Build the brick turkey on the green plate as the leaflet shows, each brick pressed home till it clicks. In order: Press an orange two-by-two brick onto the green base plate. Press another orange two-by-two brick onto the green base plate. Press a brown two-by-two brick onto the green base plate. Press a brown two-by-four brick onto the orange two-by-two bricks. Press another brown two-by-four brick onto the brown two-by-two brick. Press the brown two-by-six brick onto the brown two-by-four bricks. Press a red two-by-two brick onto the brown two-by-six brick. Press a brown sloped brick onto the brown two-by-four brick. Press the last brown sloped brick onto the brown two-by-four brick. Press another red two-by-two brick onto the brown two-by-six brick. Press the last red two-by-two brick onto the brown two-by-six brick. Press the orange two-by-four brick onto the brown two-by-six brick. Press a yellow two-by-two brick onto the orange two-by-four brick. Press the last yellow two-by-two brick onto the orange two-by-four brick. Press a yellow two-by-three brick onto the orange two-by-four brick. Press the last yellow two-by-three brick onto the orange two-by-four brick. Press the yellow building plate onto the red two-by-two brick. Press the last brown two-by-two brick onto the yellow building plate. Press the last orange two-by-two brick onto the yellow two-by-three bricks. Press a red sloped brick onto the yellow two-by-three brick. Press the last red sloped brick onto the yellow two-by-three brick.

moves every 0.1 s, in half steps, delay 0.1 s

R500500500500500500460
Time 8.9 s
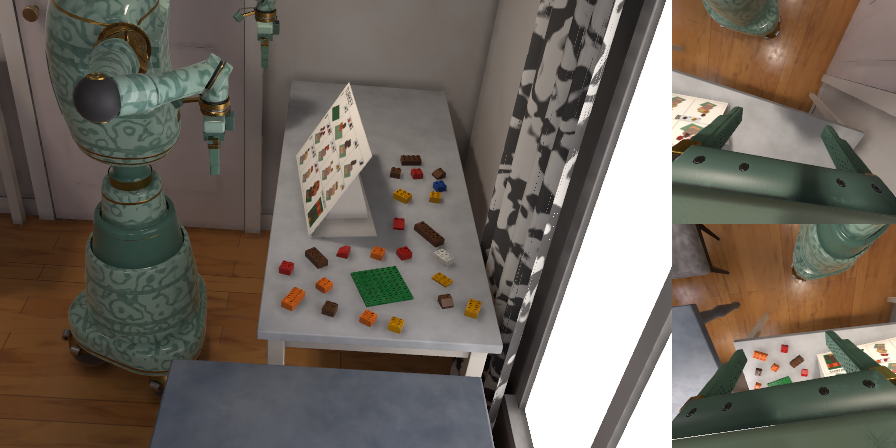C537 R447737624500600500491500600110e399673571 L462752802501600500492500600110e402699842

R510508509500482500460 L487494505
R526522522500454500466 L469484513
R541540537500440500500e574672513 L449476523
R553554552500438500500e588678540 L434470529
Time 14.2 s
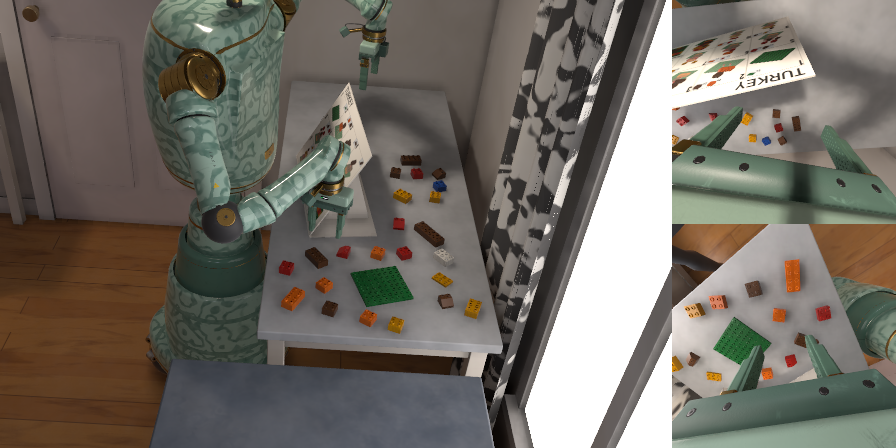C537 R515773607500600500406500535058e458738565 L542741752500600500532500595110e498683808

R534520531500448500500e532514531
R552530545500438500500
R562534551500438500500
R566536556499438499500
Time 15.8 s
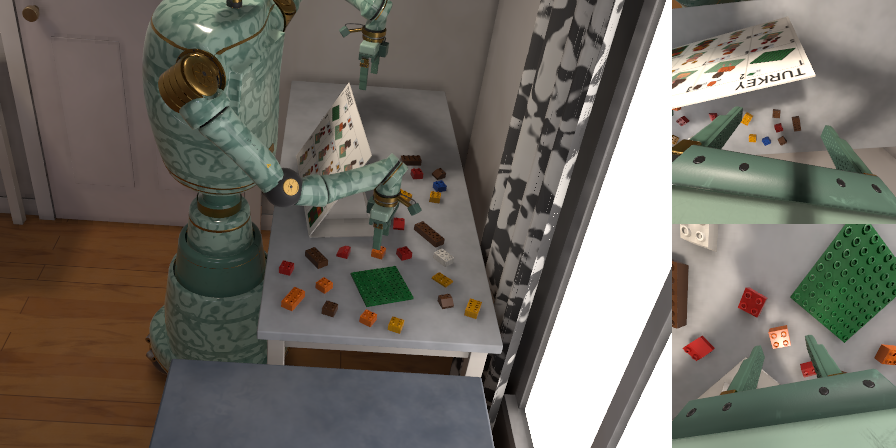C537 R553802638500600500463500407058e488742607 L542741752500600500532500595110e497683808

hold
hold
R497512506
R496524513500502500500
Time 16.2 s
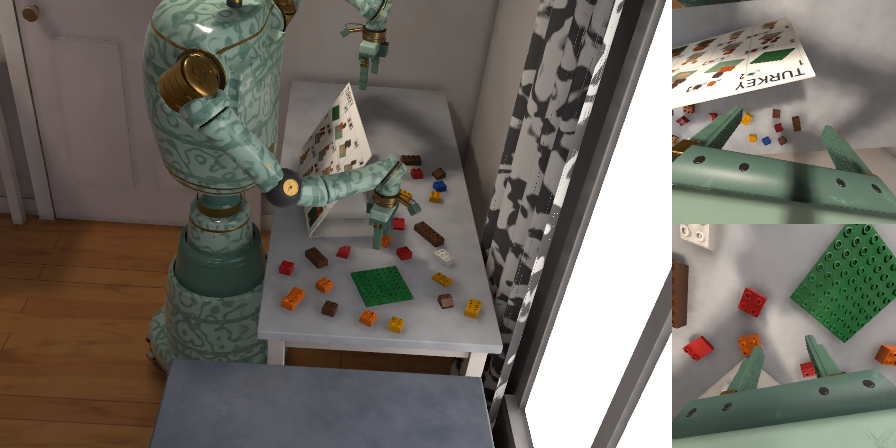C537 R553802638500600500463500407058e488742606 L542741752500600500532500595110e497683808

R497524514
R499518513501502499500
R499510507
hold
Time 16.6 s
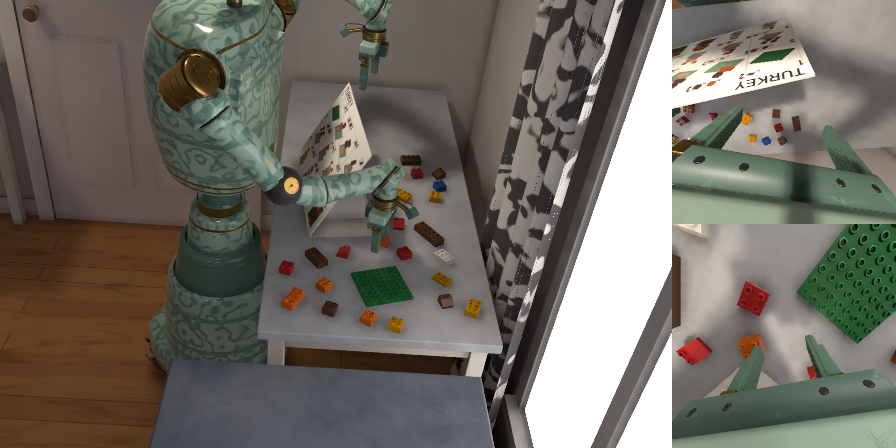C537 R552808641500600500462500408058e488743609 L542741752500600500532500595110e497683808

hold
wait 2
R504500515500502500500
R512500531
R516498544499502499500
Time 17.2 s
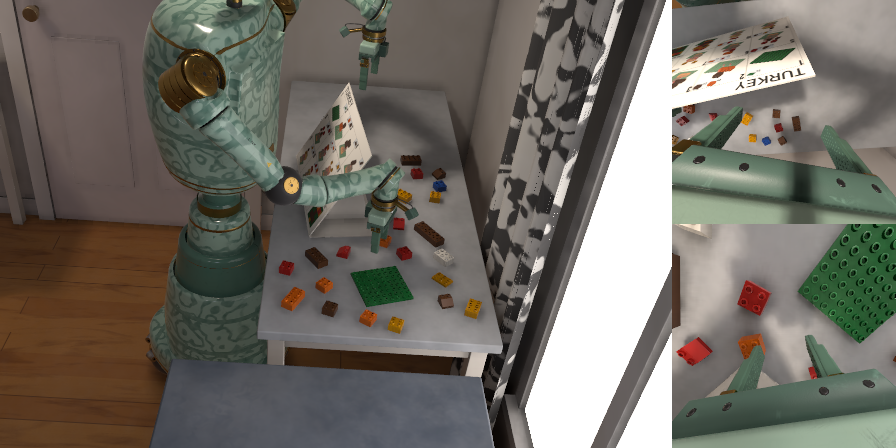C537 R553808643500600501461501408058e488743611 L542741752500600500532500595110e497683808

R516498546499504499500
R513496538500504500500
R509496528
R504498515500502500500
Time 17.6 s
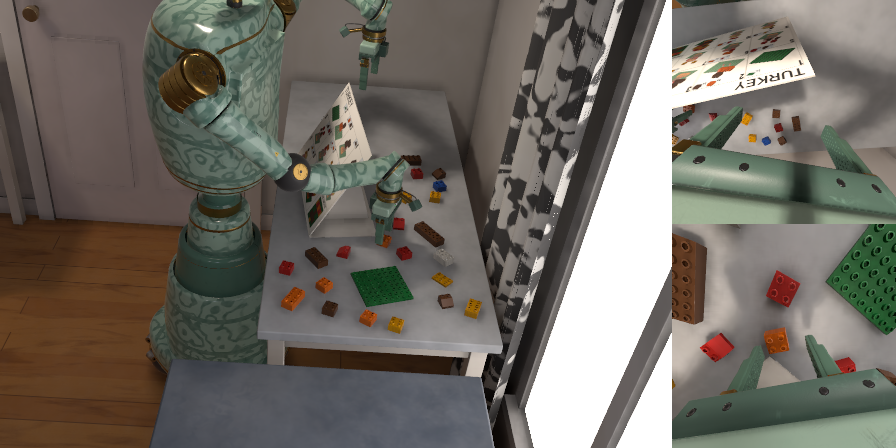C537 R556808652500600500459500409058e493739620 L542741752500600500532500595110e497683808

hold
hold
hold
hold
R500508500
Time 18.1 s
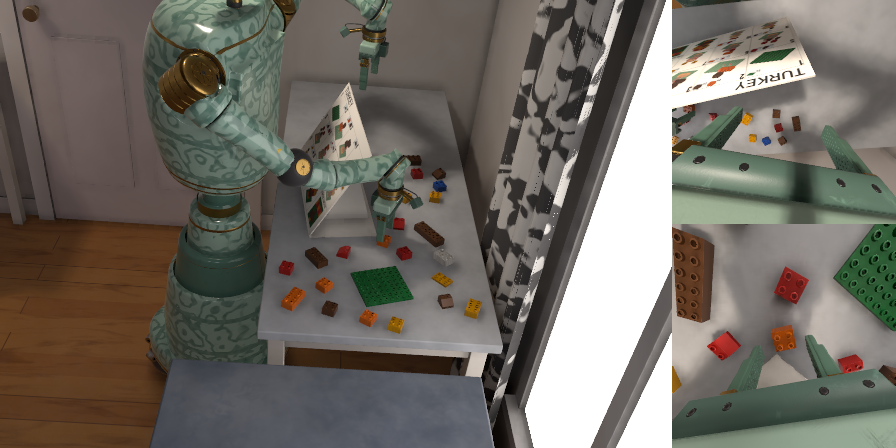C537 R557807654500600500458500409058e493738622 L542741752500600500532500595110e497683808

R500518500
R500520500
R500520500
R500516500
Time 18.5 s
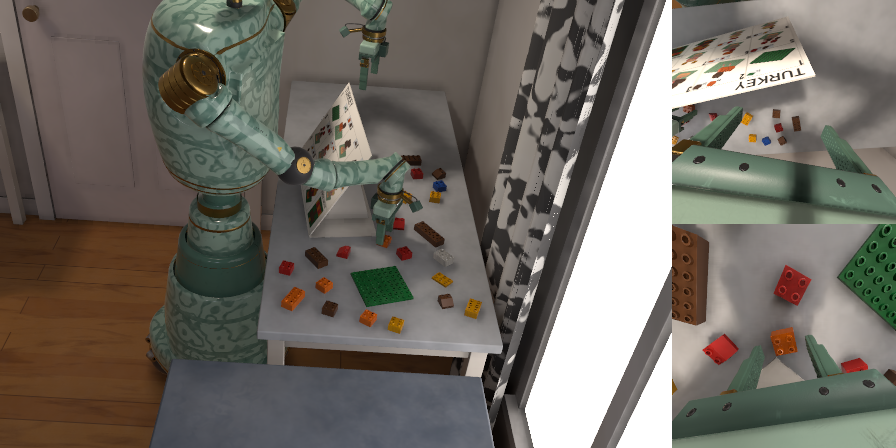C537 R557811654500600500458500409058e494737624 L542741752500600500532500595110e497683808

R500510500500500500460
R500504500499500499460
R500502500499500499460
R499502499500500500470
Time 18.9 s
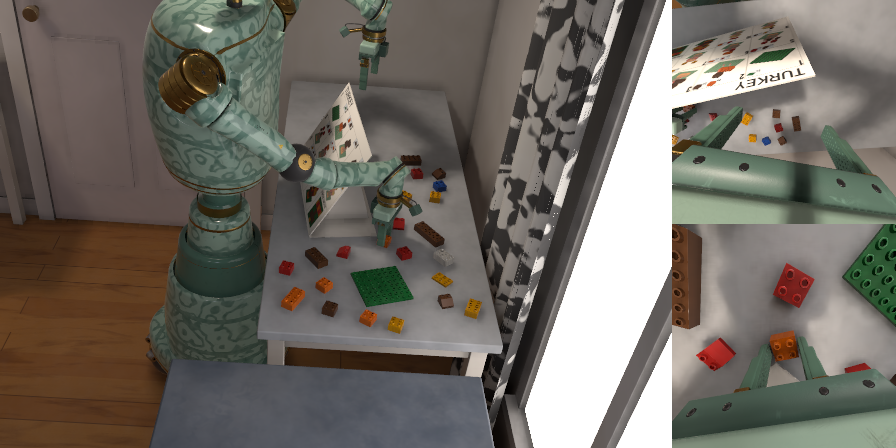C537 R557813654500600499458500409031e494737625 L542741752500600500532500595110e497683808

hold
hold
hold
hold
R497476494
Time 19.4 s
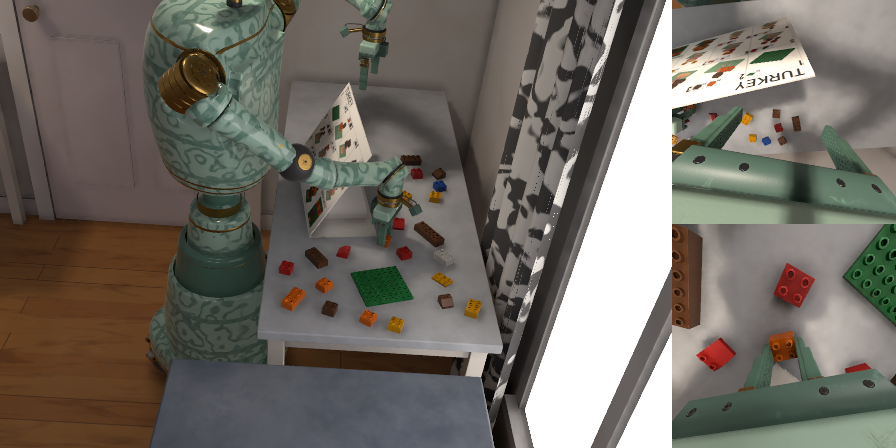C537 R557813654500600500458500409031e494737625 L542741752500600500532500595110e497683808

R493454482
R484450451501502501500
R475458420501508501500
R470472401501528501500
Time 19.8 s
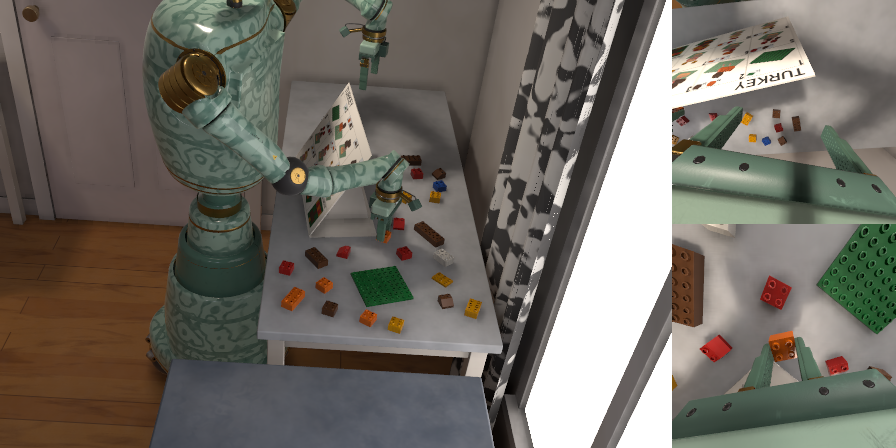C537 R555805646501600500457500410031e491740616 L542741752500600500532500595110e497683808

R469482394500550503500
R469490394499558501500
R470496399499560501500
R475506411500560500500
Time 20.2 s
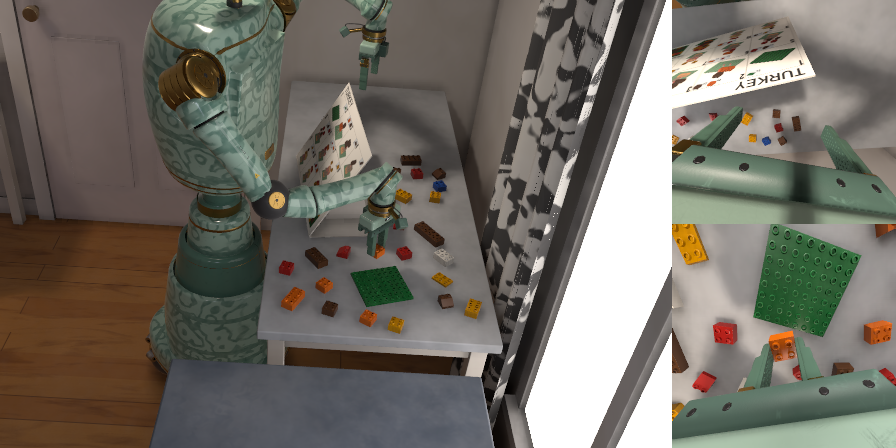C537 R548801624501600500427500431031e481746599 L542741752500600500532500595110e497683808

R479518430500558500500
R487526459499548501500
R494526486500536500500
R500514497500518500500
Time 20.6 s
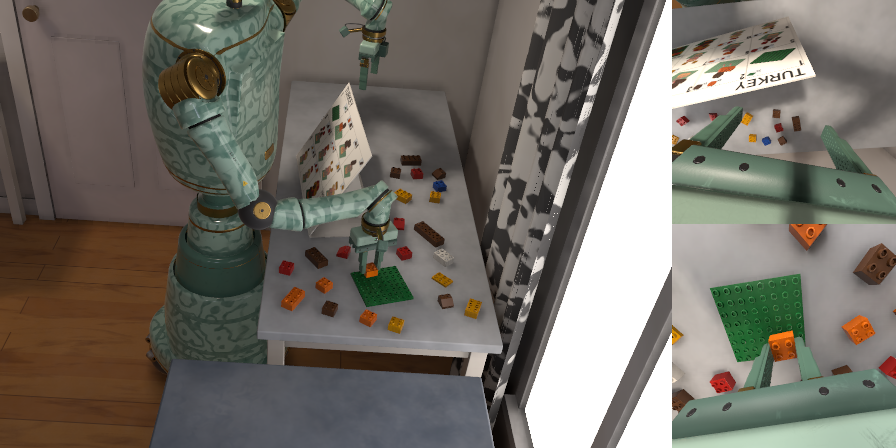C537 R545806611500600500405500468031e474748592 L542741752500600500532500595110e497683808

hold
R500500500
hold
hold
hold
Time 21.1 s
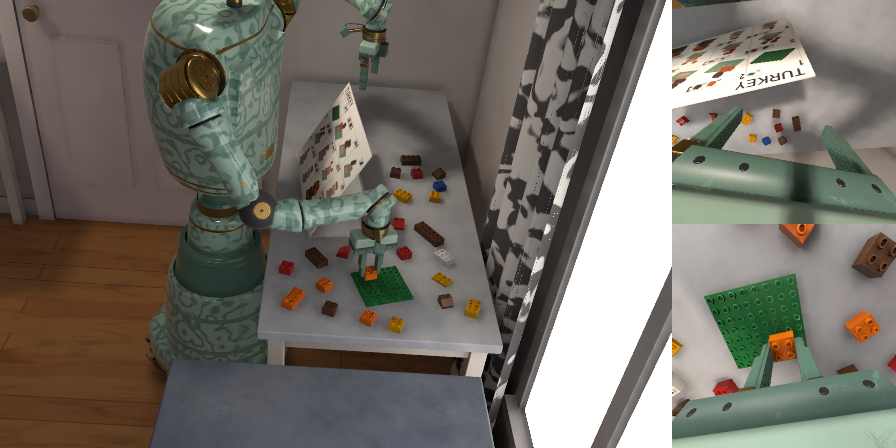C537 R545807611500600500405500470031e475748593 L542741752500600500532500595110e497683808

hold
R499506496
R497512492
R497514492
R499512496
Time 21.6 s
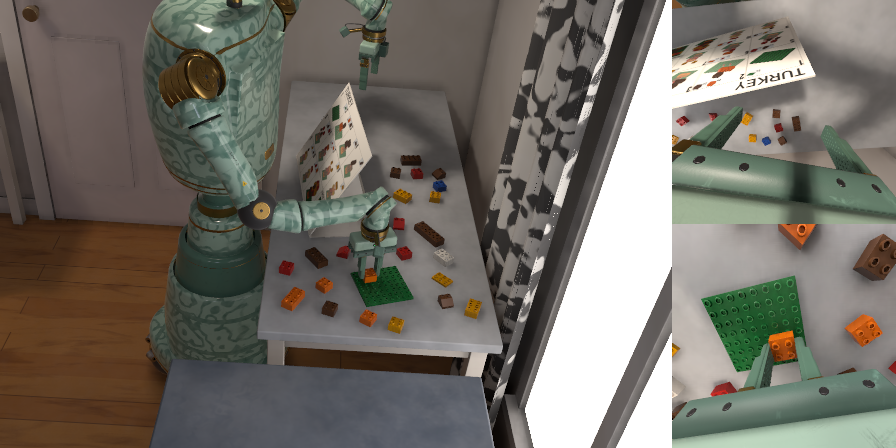C537 R544809610500600500405500470031e474748592 L542741752500600500532500595110e497683808

R500508500
R499506501
R499506501
R500506500
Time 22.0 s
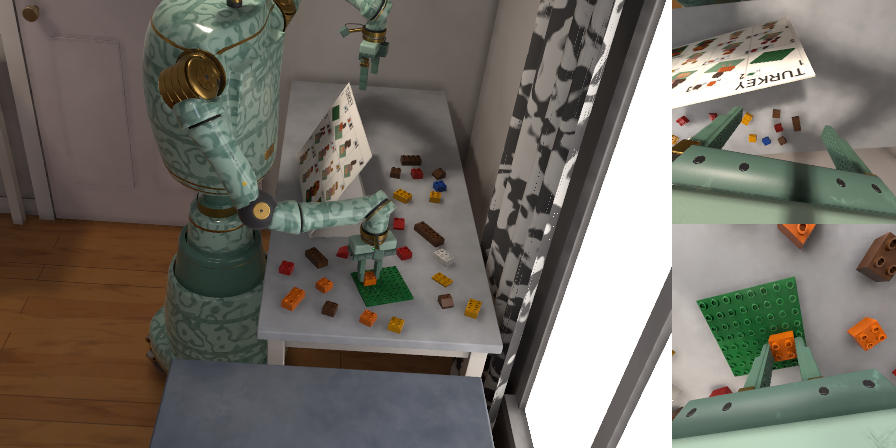C537 R544811610500600500405500470031e474749593 L542741752500600500532500595110e497683808

R500506500
R499510499
R499516499
R499522499
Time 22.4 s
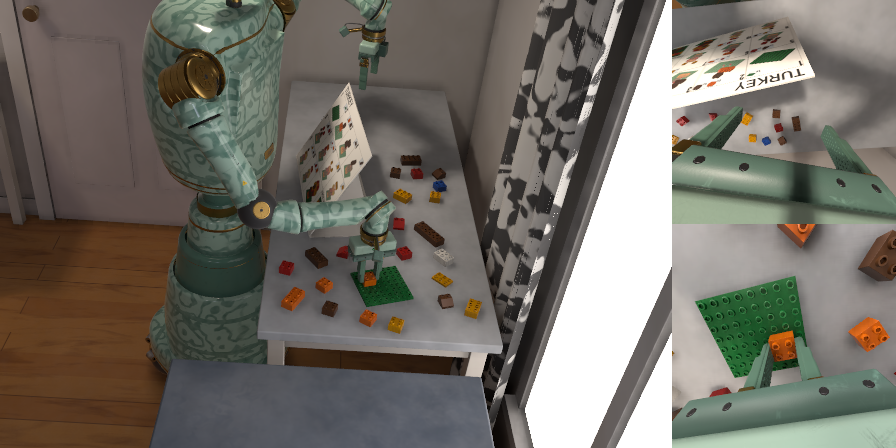C537 R544811610500600500405500470031e474749593 L542741752500600500532500595110e497683808

hold
hold
hold
R499512499
R499506499
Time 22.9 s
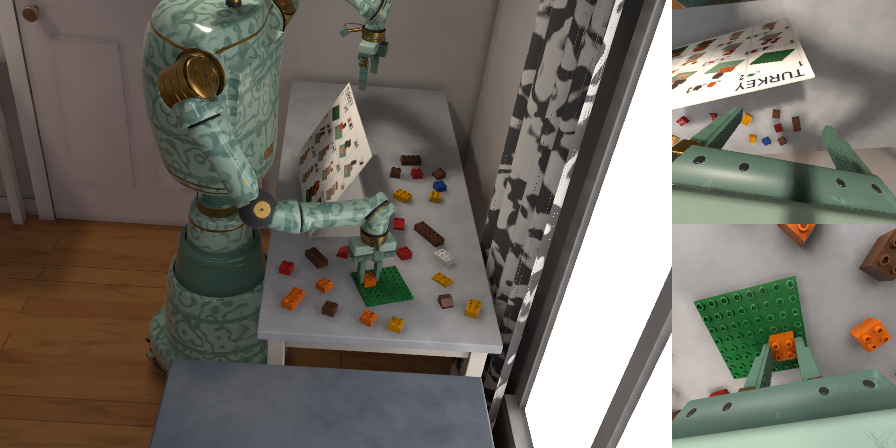C537 R544812610500600500405500470031e475749593 L542741752500600500532500595110e497683808

R499504499
R499504499501500501515
R500502500
R500500500
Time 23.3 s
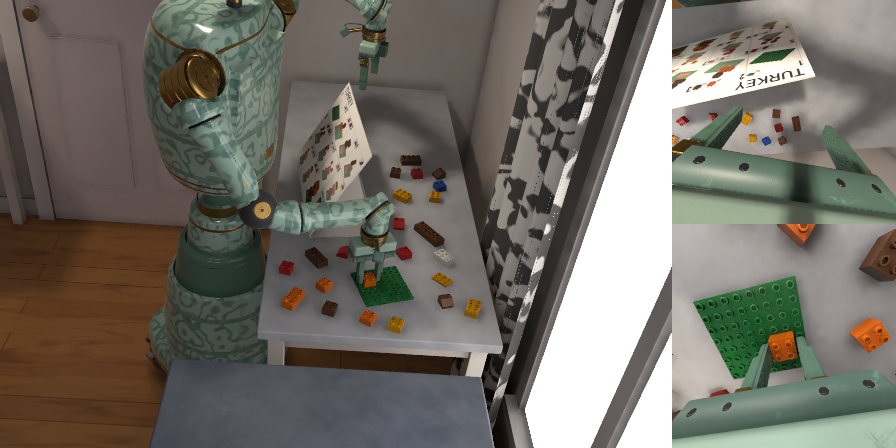C537 R544812610499600500405499470046e475749593 L542741752500600500532500595110e497683808

hold
R497492500500502500500
R497472497500510500500
R498454487500522500500
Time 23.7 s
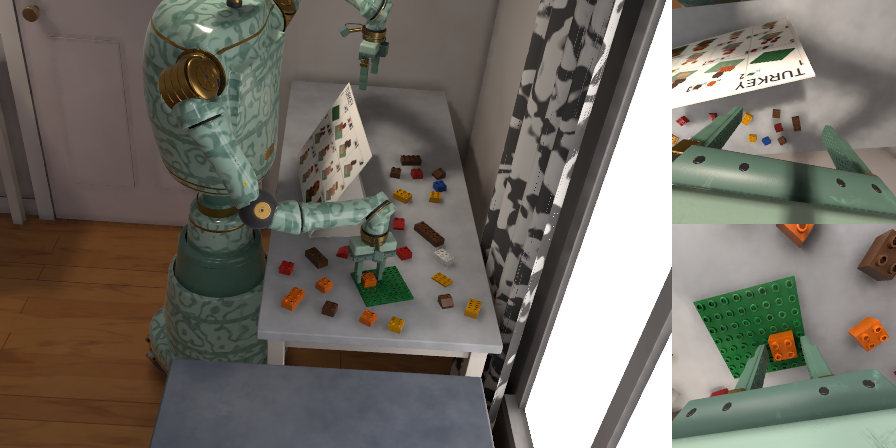C537 R544811610499600500404499471046e475749593 L542741752500600500532500595110e497683808

R499452452500538500500
R496462415500550500512
R496480395500554500500
R496496393500554500500
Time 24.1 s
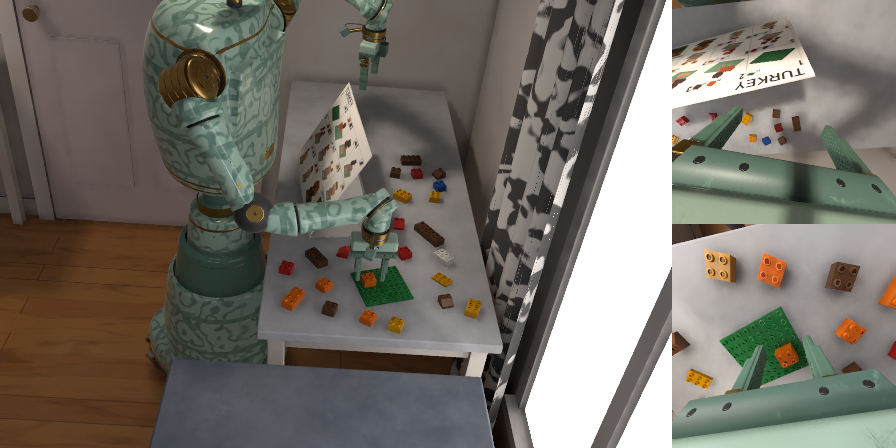C537 R544801593500600500400500508058e472746585 L542741752500600500532500595110e497683808

R497510408500554500500
R498522428500554500500
R498528459499546501500
R497528486499532501500
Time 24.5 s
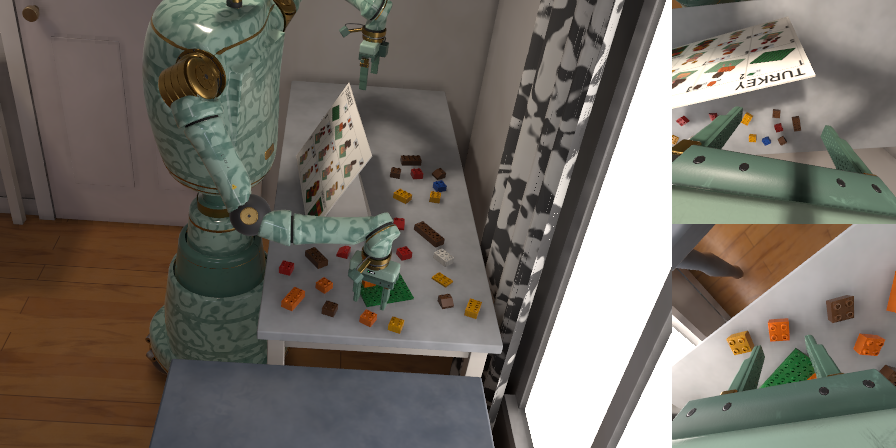C537 R543805578499600501409499542058e471745582 L542741752500600500532500595110e497683808

R499516499499516499500
hold
R500500500
R500500500500500500500
